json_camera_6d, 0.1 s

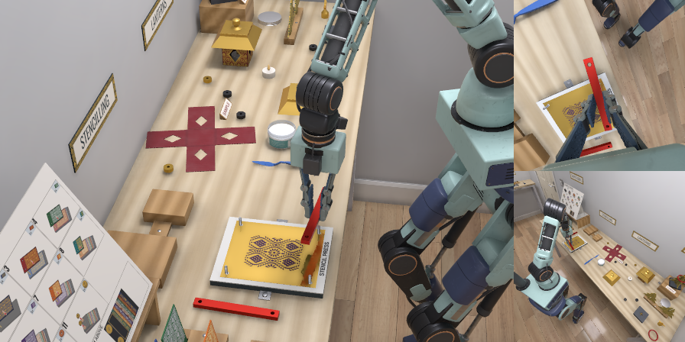R 121 76 1589, 3 77 63, 95 18 -27, 17. Base. Camera 1157, -3 -78 -63
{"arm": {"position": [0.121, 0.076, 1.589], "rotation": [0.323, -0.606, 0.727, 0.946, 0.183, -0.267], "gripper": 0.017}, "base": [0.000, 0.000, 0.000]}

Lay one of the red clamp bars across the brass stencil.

{"arm": {"position": [0.116, 0.119, 1.563], "rotation": [0.222, -0.615, 0.756, 0.975, 0.119, -0.190], "gripper": 0.010}, "base": [0.000, 0.000, 0.000]}
